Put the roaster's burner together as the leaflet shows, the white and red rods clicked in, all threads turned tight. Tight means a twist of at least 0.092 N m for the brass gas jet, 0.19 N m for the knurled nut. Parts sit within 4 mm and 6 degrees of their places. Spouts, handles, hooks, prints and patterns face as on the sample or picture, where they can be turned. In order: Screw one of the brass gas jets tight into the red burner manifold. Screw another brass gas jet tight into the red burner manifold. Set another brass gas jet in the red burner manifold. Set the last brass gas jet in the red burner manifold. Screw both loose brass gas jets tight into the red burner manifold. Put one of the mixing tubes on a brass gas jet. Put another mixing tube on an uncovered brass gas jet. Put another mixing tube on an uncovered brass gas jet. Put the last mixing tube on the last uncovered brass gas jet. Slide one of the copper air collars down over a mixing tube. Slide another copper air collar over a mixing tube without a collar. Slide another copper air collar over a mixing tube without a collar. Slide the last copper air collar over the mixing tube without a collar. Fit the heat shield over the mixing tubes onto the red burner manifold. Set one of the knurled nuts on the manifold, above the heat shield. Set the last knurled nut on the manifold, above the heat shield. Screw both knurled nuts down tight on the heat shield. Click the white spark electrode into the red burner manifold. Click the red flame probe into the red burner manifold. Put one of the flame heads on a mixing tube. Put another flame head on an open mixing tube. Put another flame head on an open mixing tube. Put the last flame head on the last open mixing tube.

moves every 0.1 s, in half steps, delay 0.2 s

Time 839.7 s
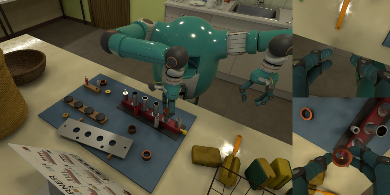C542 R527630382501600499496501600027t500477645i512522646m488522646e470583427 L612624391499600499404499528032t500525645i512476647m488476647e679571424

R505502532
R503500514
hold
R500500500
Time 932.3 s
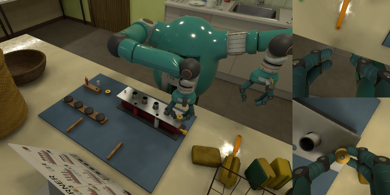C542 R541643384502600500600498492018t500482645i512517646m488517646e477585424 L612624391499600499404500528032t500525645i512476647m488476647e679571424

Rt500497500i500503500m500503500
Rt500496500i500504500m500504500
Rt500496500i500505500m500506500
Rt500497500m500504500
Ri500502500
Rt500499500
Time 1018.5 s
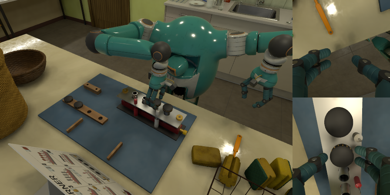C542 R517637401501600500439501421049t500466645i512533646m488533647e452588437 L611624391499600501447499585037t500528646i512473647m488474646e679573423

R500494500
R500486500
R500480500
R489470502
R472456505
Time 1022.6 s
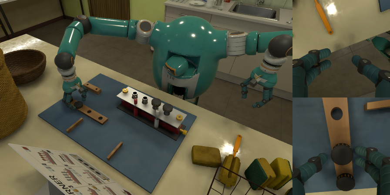C542 R421659419501600500439500421049t500466645i512533646m488533647e422592493 L611624391499600501447499585037t500528646i512473647m488474646e679573423

hold
hold
Rt500508500i500492500m500491500
Rt500512500i500488500m500487500
Rt500511500i500488500
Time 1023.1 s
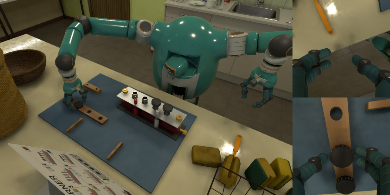C542 R421661419501600500439500421049t500467645i512532646m488533647e422593493 L611624391499600501447499585037t500528646i512473647m488474646e679573423

Rt500502500i500499500m500498499
Rt500506497i500498498m500495497
Rt500511496i500495498m500492497
R500498500i500494498
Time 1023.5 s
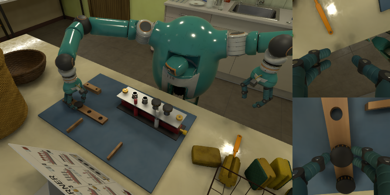C542 R421660419501600499439500421037t500472646i512526647m488527648e422593493 L611624391499600501447499585037t500528646i512473647m488474646e679573423

R500492500t500511497i500492498m500490498
R500482500
R500474500
R508460498
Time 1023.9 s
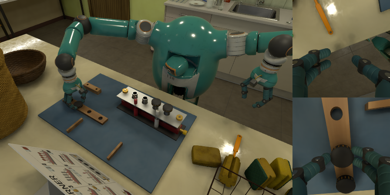C542 R421660419501600500439500421036t500473645i512526646m488527647e422592493 L611624391499600501447499585037t500528646i512473647m488474646e679573423

R524438497498498499500
R538422497
R549414495500498500500
R558414493
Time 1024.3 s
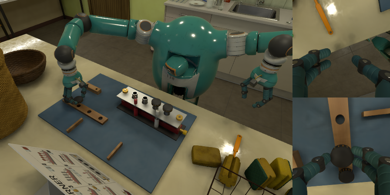C542 R425649419501600499440500420036t500473645i512526646m488527647e423590493 L611624391499600501447499585037t500528646i512473647m488474646e679573423

R564418490500496500500
R573432491
R586450490
R597468488500498500500
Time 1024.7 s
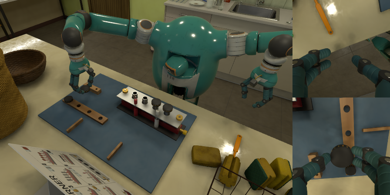C542 R438631417501600498441499419036t500473645i512526646m488527647e424586491 L611624391499600501447499585037t500528646i512473647m488474646e679573423

R602486489500496500500e512494450
R602496489e515494445
R602498489501498498500
R603500487501496498500
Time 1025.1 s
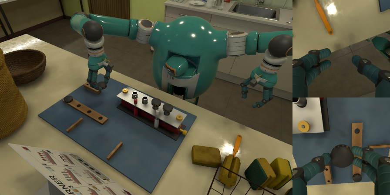C542 R459626415500600499443499418036t500473645i512526646m488527647e425584481 L611624391499600501447499585037t500528646i512473647m488474646e679573423

R603498487500496500500
R603500490
R600500490500498500500
R590500491e540492437
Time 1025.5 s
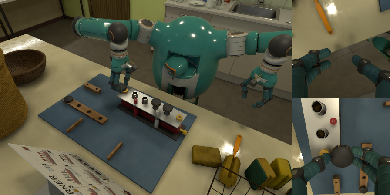C542 R481626412501600499445500417036t500473645i512526646m488527647e430584467 L611624391500600501447499585037t500528646i512473647m488474646e679573423

R576498491500498500500e537490448
R558498493498498499500e531494461
R538500497e521498473
R521500497e512498486
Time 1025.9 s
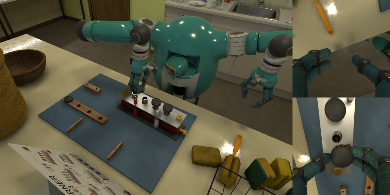C542 R500626410500600499446500416036t500473645i512526646m488527647e439583452 L611624391499600501447499585037t500528646i512473647m488474646e679572423

hold
R502496501
hold
hold
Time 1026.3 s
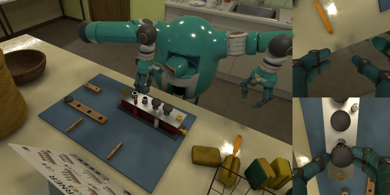C542 R504626410501600499446499416036t500473645i512526646m488527647e442583449 L611624391499600501447499585037t500528646i512473647m488474646e679573423

hold
R501506498
R501516498
R502524501
R502528501503500499500
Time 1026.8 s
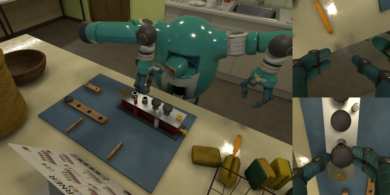C542 R504626410501600499446500416036t500473645i512526646m488527647e442583449 L611624391499600501447499585037t500528646i512473647m488474646e679573423

R503524499
R501516498
R500510500
R501508503
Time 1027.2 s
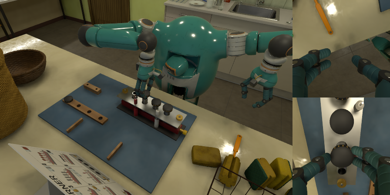C542 R505632410501600500446501416036t500473645i512526646m488527647e442586448 L611624391499600501447499585037t500528646i512473647m488474646e679573423

R502506501
R500508500
R500510500
R500512500
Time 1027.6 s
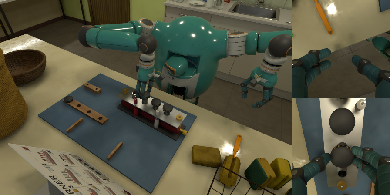C542 R505634410501600500446501416036t500473645i512526646m488527647e442587448 L611624391499600501447499585037t500528646i512473647m488474646e679573423

R500510500
R500506500
R500502500
hold
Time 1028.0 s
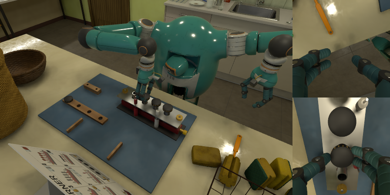C542 R505637410501600500446501416036t500473645i512526646m488527647e442589448 L611624391499600501447499585037t500528646i512473647m488474646e679573423

R500500500
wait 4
R499500502
hold
hold
hold
Rt500505499i500496499m500495499
Rt500501500i500500501m500499500
Rt500498500i500502500m500502500
R500502500t500497500i500503500m500503500
Rt500496500i500504500m500504500
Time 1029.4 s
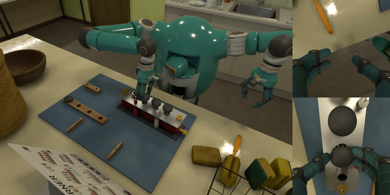C542 R505637410501600500446501416038t500472645i512526647m488528647e441589448 L611624391499600501447499585037t500528646i512473647m488474646e679573423

Rt500496500i500505500m500504500
hold
Rt500498500
hold
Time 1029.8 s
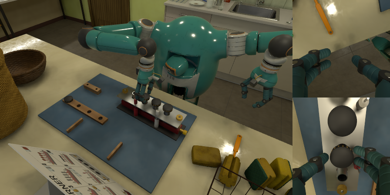C542 R505637410501600500446501416046t500468645i512531647m488532647e441589448 L611624391499600501447499585037t500528646i512473647m488474646e679573423

Rt500499500i500501500
R500496500
R500492500
R498486499
R500480500
R492470502500508500500
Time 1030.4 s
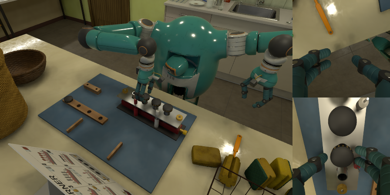C542 R505636410501600500446501416049t500466645i512533647m488532647e441589448 L611624391499600501447499585037t500528646i512473647m488474646e679573423

R478458504499522502500
R456462509500540500500
R432478512500558500500
R417492516500570500500e458486570
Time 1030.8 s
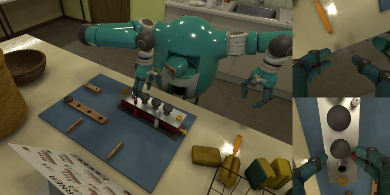C542 R502630410501600500440500420049t500466645i512533647m488532647e441585450 L611624391499600501447499585037t500528646i512473647m488474646e679573423

R412498516500572500500e460486574
R412500516500572500500
R412500516500572500500
R414500517500572500500
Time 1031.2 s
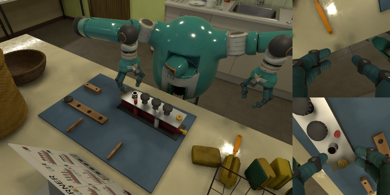C542 R486627414501600499409501458049t500466645i512533647m488532647e432582464 L611624391499600501447499585037t500528646i512473647m488474646e679573423

R414500517500572500500
R412500516502574501500
R412500516502572501500
R412502516500572500500
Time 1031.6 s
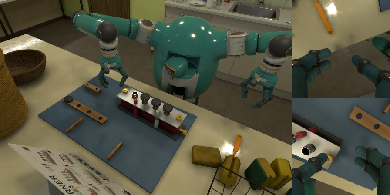C542 R467627417501600499401501512049t500466645i512533647m488532647e427581479 L611624391499600501447499585037t500528646i512473647m488474646e679573423

R412500516500572500500
R414502517500572500500
R414504517502572501500
R414512517502572501500e499496531
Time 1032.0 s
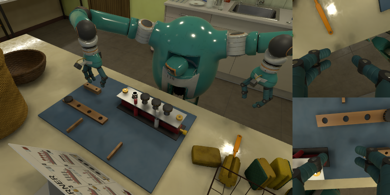C542 R447627421501600499422501563049t500466645i512533647m488532647e425581491 L611624391499600501447499585037t500528646i512473647m488474646e679573423

R417524516500572500500e500496529
R422536515500572500500e500500524
R431552514502572501500
R437558511502570501500
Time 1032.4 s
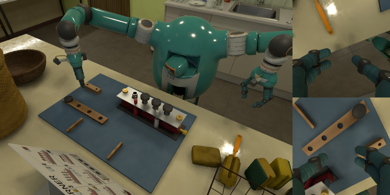C542 R428630424502600499467501594049t500466645i512533647m488532647e424580498 L611624391499600501447499585037t500528646i512473647m488474646e679572423

R442560511499570502500
R447558510499564502500
R456550509502554501500
R468536505502540501500
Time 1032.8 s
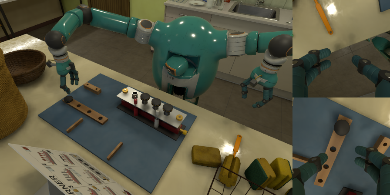C542 R414642427501600499521500598049t500466645i512533647m488532647e424582501 L611624391499600501447499585037t500528646i512473647m488474646e679573423

R478526504500528500500
R488514504499516502500
hold
R500500500500502500500
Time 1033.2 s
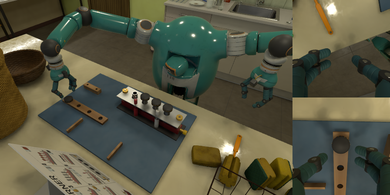C542 R406650429501600499551500586049t500466645i512533647m488532647e423585501 L611624391499600501447499585037t500528646i512473647m488474646e679573423

hold
hold
R497510501
R497522501
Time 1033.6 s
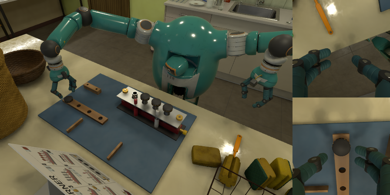C542 R406651429501600499554500584049t500466645i512533647m488532647e423585501 L611624391499600501447499585037t500528646i512473647m488474646e679573423

R497534501
R497540501
R498534499
R500522500
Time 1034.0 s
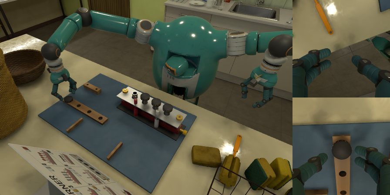C542 R405655429501600499554500584049t500466645i512533647m488532647e423586500 L611624391499600501447499585037t500528646i512473647m488474646e679573423

hold
R500504500
R500500500
hold
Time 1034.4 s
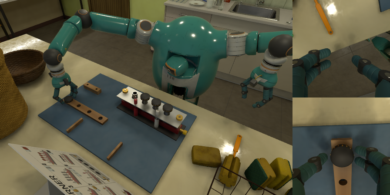C542 R405661429501600499554500584049t500466645i512533647m488532647e423587500 L611624391499600501447499585037t500528646i512473647m488474646e679573423

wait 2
Rt500508500i500492500m500491500
Rt500512500i500488500m500487500
Rt500511500i500488500
Rt500501500i500500499m500499499
Rt500505498i500499499m500497498
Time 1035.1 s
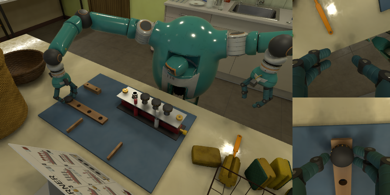C542 R405661429501600499554500584038t500472646i512527647m488527647e423587500 L611624391499600501447499585037t500528646i512473647m488474646e679573423

Rt500509497i500496498m500494497
R500498500
R500492500t500510497i500492498m500490498
R500484500i500492498
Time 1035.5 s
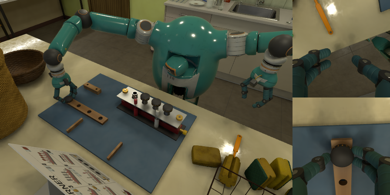C542 R405661429501600499554500584037t500473645i512527646m488527647e423587500 L611624391499600501447499585037t500528646i512473647m488474646e679573423

R500476500t500511497
R509460497
R525436495i500492498m500490497
R541418494
